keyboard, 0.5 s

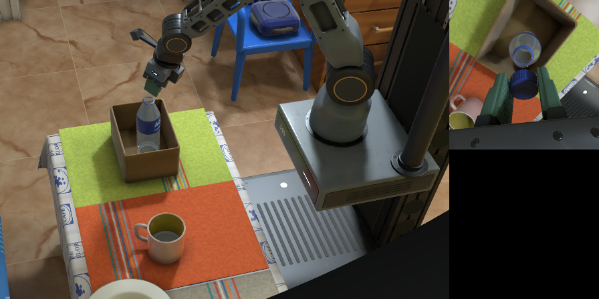R -72 1199 1368, -24 96 13, 47 0 88, 31. Camera 1897, 6 72 69, 100 -8 0

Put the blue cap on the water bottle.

> a8 f24 w4 x31
